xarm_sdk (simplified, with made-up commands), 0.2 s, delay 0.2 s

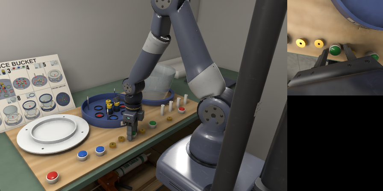R 381 74 32, -1 1 -100, 49 -87 -1, 54. Base. Camera -206 607 583, 64 -64 -42, -69 -72 4
arm.set_servo_cartesian([380.8, 73.6, 31.8, -179.5, 0.2, 29.3])
arm.set_gripper_position(420)
base.move(0.0, 0.0, 0.0)

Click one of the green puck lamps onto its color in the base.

arm.set_servo_cartesian([380.8, 73.8, 31.8, -179.5, 0.3, 29.3])
arm.set_gripper_position(0)
base.move(0.2, 0.1, 0.0)
